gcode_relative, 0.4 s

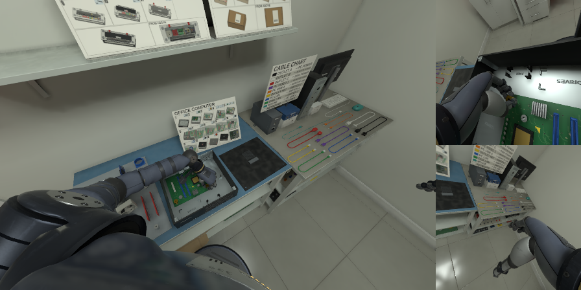R 409 -410 434, 0 0 -100, 100 0 0, 96, tips 15 -12 123, 21 106 124, 4 106 125, -13 107 122, -28 104 102. L 419 211 41, 0 13 -99, 0 99 13, 5, tips 22 -38 123, 22 -57 124, 6 -59 124, -10 -40 60, -21 -39 55. Base. Camera 121 29 788, 60 24 -76, 37 -93 0

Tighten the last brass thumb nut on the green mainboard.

T2 G91 G1 X-0.4 Y0.2 Z-0.4 A0.1 B-0.3 C-51.3 S0.0
T2 M100 (thumb) -5.9 13.1 8.6
T2 M100 (index) 1.3 -6.9 3.0
T2 M100 (middle) 0.5 -7.2 4.9
T2 M100 (ring) 0.1 -0.4 -1.3
T2 M100 (little) -0.4 -1.1 -2.3
